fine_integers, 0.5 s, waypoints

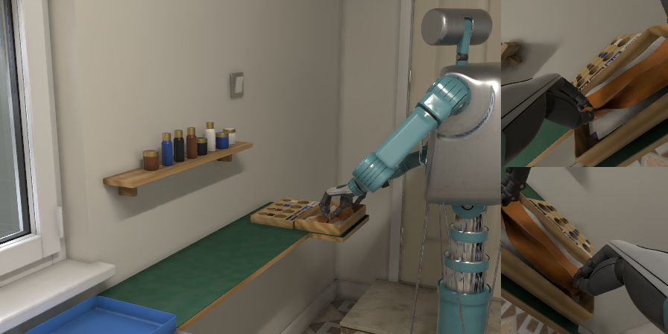R 436 -85 49, 30 0 -95, 95 0 30, 0, tips 16 37 125, 23 48 125, 5 47 125. L 448 107 55, 26 0 -97, -97 0 -26, 1, tips 15 -41 123, 21 -56 125, 4 -58 124. Base. Camera -273 2066 678, 46 -86 -21, -88 -47 -1
43642,-8548,4936,20594,20521,3165,0,1589,3679,12491,2301,4808,12498,508,4677,12503,44771,10724,5469,-20763,20829,-2726,74,1485,-4086,12308,2061,-5570,12519,433,-5750,12434,0,0,0

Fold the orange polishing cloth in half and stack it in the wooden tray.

44760,-8457,8201,21049,20993,2267,0,1739,5810,11681,1939,3496,11841,501,4107,12123,46126,10820,7867,-21091,21133,-2277,0,1700,-5576,11712,1996,-4363,12017,447,-5355,12245,3,8,0
